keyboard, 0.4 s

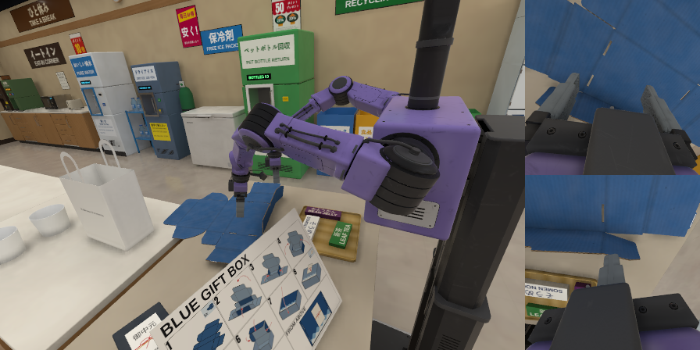R 21 516 1027, 0 100 0, 2 0 100, 0. L -135 519 823, -15 99 2, -8 -3 100, 94. Base. Camera 637, -4 43 90, 100 9 0

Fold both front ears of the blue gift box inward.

R> d3 f1 w10 e34 L> d23 f1 s38 i2 q25 l2
